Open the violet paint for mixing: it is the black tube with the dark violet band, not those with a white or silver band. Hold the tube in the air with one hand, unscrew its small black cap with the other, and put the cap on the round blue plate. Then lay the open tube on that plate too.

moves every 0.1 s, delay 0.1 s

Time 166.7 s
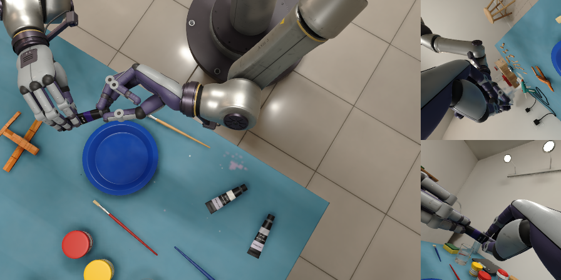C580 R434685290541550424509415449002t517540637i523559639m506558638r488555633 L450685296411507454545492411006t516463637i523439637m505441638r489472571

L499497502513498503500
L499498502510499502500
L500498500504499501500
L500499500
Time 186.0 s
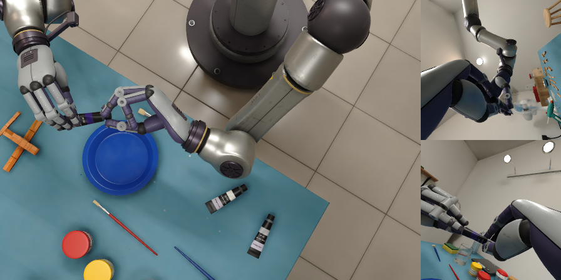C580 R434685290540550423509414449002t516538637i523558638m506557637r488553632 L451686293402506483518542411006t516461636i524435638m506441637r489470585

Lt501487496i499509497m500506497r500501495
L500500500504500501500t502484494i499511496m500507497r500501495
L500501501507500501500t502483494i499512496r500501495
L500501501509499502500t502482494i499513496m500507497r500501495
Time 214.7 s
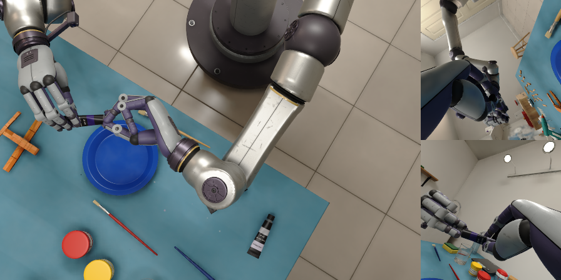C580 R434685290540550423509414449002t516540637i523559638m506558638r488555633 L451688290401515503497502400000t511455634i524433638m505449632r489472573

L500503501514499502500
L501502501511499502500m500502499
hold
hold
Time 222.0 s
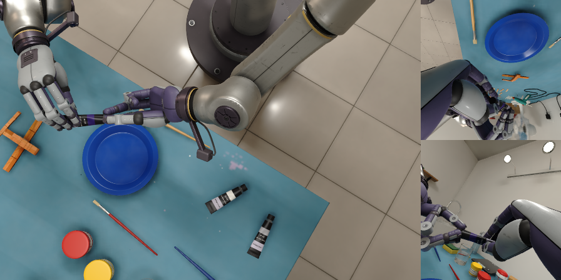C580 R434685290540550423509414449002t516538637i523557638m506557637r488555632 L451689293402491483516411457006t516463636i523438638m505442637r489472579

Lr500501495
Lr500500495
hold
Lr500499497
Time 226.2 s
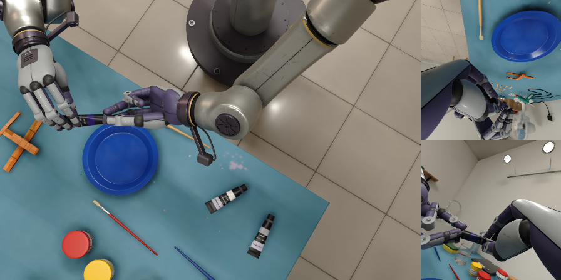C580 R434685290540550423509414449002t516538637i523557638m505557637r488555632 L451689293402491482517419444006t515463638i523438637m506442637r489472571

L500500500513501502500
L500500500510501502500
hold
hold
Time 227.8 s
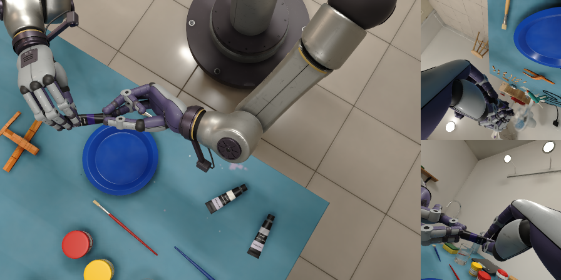C580 R434685290540550423509414449002t516538637i523557638m505557637r488555633 L451689293402492482519449416006t512463637i523439637m505441638r489472571

hold
L500500500502500501500
L500499500508501502500
L500499500513501502500
L500499501510501502500
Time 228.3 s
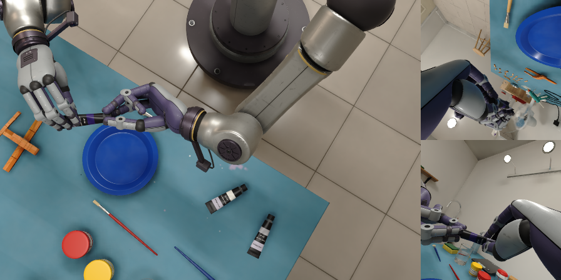C580 R434685290540550423509414449002t517539637i523558638m506557637r488555633 L451689293402492482519456412006t512463637i523439637m505441638r489472571

hold
hold
hold
L500500500508501501500
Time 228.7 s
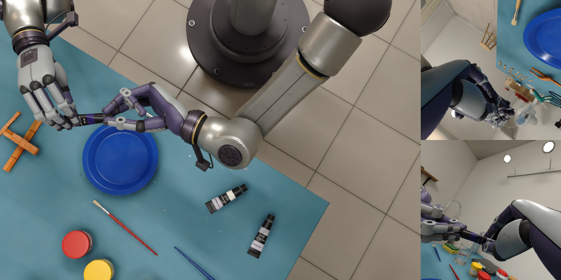C580 R434685290540550423509414449002t517539637i523558638m505557638r488555633 L451689293402491483520462410005t512462637i523439637m506442637r489472571

L500499500515501502500
L501500500511501502500
L501499500504500501500
L500500500
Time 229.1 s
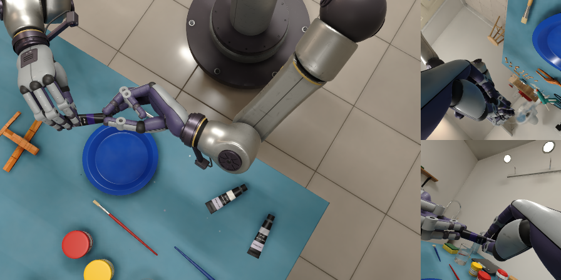C580 R434685290540550423509414449002t517539637i523558638m505557638r488555632 L451688293402492483519475405004t511462637i523439637m506443637r489472571

hold
L500500500501500501500
L500500500508501502500
L500501499514501503500
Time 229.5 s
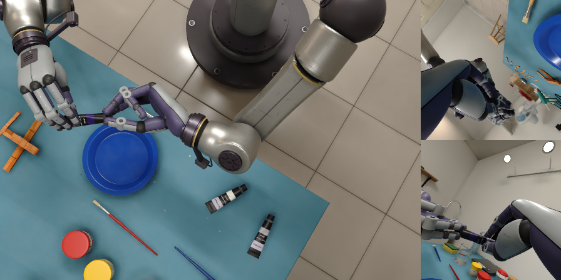C580 R434685290540550423509414449002t517539637i523558638m506557638r488555632 L451688293402491482519478404004t511462637i523439637m505443637r489472571

L500501499510501502500
hold
L500500500501500500500
hold
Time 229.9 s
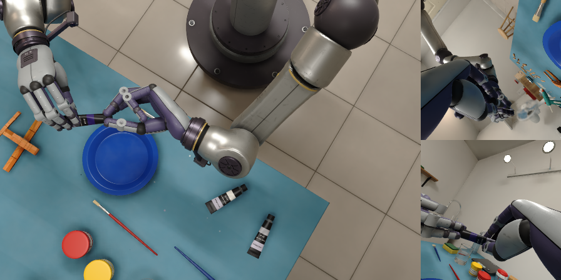C580 R434685290540550423509414449002t517539637i523558638m505557638r488555632 L451689293402492483518490402003t511462637i523439637m506444636r489472571

hold
L500501500508501502500
L500502500514501503500
L500502500511501502500m500502499
Lt507485496
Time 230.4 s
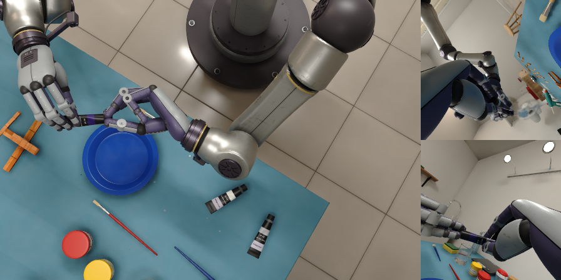C580 R434686290540550423509414449002t516538637i523557638m505557638r488556633 L451689293402492482517502402001t511460637i523438638m505447635r489472571

Li499511496m500499500
Lt508486496
Lt514487497
hold
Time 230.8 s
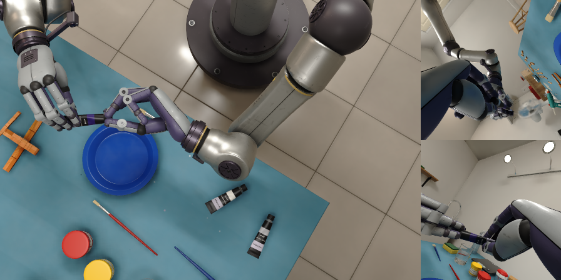C580 R434685290540550423509414449002t516538637i523557638m505557638r488556633 L451689293402492483517504402002t510460637i523437638m505446635r489472571

Lt514487497m500500501
Lt512486496i499512495
Lm500499501
hold
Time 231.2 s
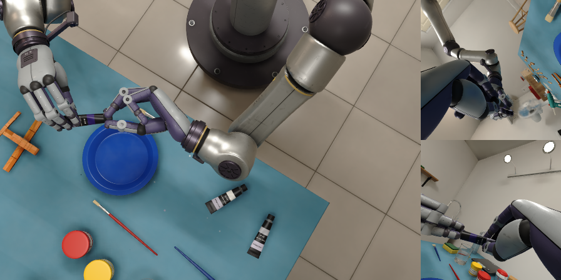C580 R434685290540550423509414449002t516539637i523557638m505558638r488556633 L451689293402491483517504402004t516462638i523437638m505445636r489472571

hold
hold
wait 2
L500501500508500501500
L500501500515501503500
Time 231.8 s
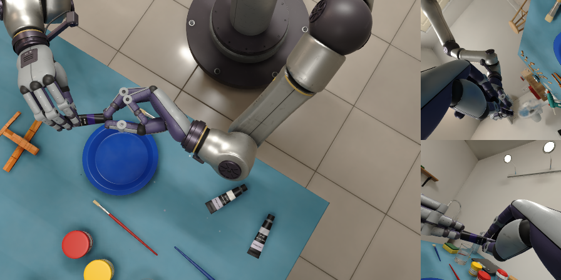C580 R434685290540550423509414449002t516539637i523557638m505558638r488556633 L451689293402492482517508402005t519462638i523437638m505444636r489472571

L500502500511501502500
L500501500t506485496
Lt502486497
Lt501487497
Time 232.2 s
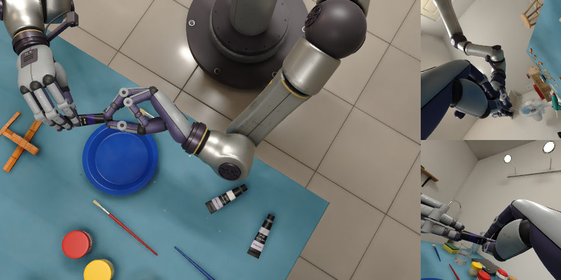C580 R434685290540550423509414449002t516539637i523557638m506558638r488556633 L451689293402492482516518403002t527460638i523438637m506444636r489472571

L500500500502500501500t497489497i499510496
L500501500508501502500t494490497
L500501500514501502500
L500501500511501502500
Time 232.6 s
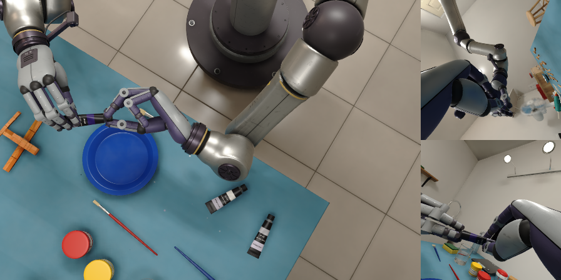C580 R434685290540550423509414449002t516539637i523557638m506558638r488556633 L451689293402492482514529405003t525460638i523439637m506443637r489472571

hold
hold
hold
Lt500495498i500505498m500501499
Lt501500500i500501500m500501500
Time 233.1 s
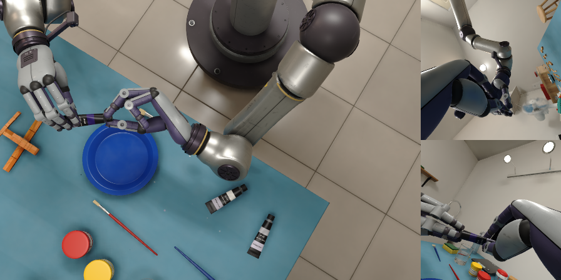C580 R434685290540550423509414449002t516539637i523557638m506558638r488556633 L451689293402491483514532406003t525460638i523439637m506442637r489472571

Lt500501500i500499500m500499500
Rt504526490i499483492r501493496 Lt499501500i500498500m500498500
Lt499501500i500498500m500497500
Lt500502500i500498500m500496500
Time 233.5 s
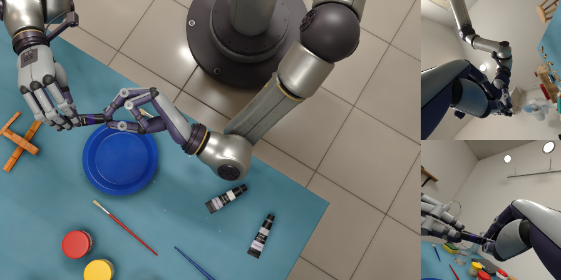C580 R434685290540550423509414449002t516538637i523557637m505558638r488556632 L451689293402491483514532406008t525463638i524436637m505440637r489472571

Lt496508499i501491500m500489501r500500507
Rr501495497 Lt494509498i501489500m500486500r500499510
Lt494506499i501493500m500489500r500499510
Lt496502499i500499500m500496500r500498510
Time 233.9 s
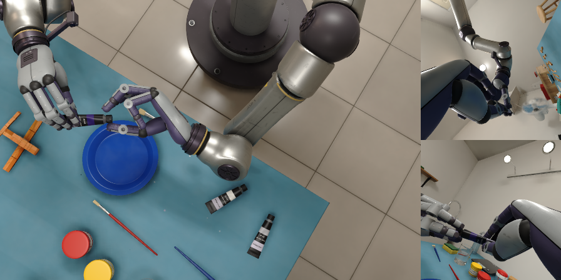C580 R434685290540550423509414449002t517538637i523557638m505557637r488554631 L451689293402491483514532406027t520471637i524426637m506427637r489471580

Lt497499500r500498508
Lt498499500i500501500m500501500
Lm500501500r500499503
hold
hold
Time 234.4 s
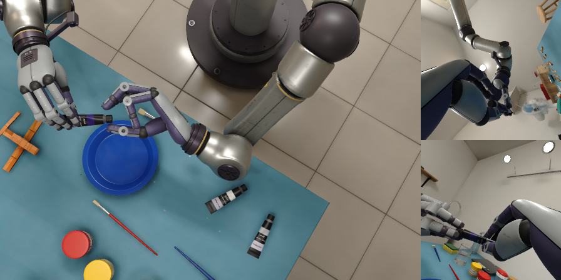C580 R434685290540550423509414449002t517538637i523557638m505557637r488554631 L451689293402491483514532406026t517470637i524428637m506427638r489469588

hold
Rr501497498 L500500500490499498500
L500499499471497494500
L500499498458496492500
L500499499453496491500
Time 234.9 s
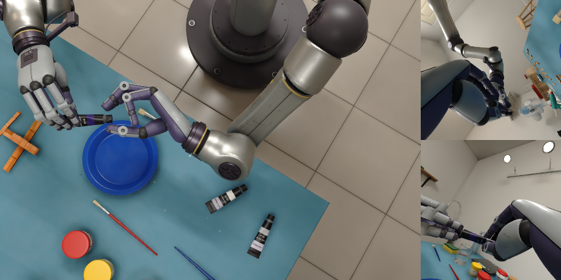C580 R434685290540550423509414449002t517539637i523557638m506557637r488555631 L451689293402491482518496402026t517470637i524428637m506427638r489469588

L500498499453496491500
L500497499454496491500
L500498500454496491500
L500498501453495491500
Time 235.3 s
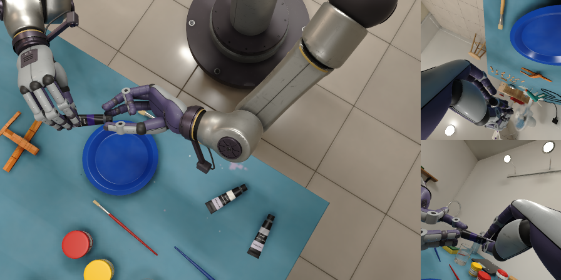C580 R434685290540550423509414449002t517539637i523557638m505557637r488555631 L451689293402490483519431430026t517470637i524428637m505427638r489469588

L500499501464496492500
L500500501483498495500
hold
L500500500500500500500
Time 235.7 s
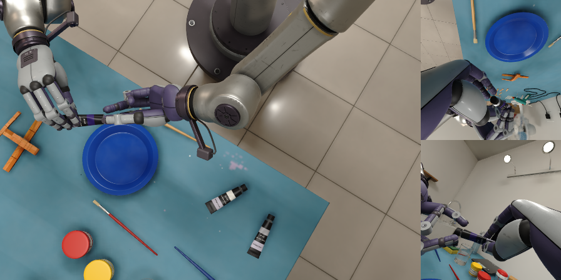C580 R434685290540550423509414449002t517539637i523557638m506557637r488555631 L451688293402491482516411457026t517470637i524428637m506427638r489469588

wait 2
L500501499t500495500i500504500m500504500
hold
Rr501497499 Lt500495500m500505500
Lt500495500i500504500m500505500
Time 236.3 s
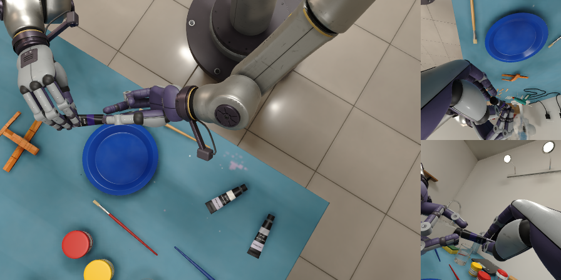C580 R434685290540550423509414449002t517539637i523557638m506557637r488555632 L451689293402491482516411457017t517465637i524431637m505431638r489469588

Lt500495500
Lt500495500i500504500m500505500
Lt500500499i500504500m500505500
Li500499500
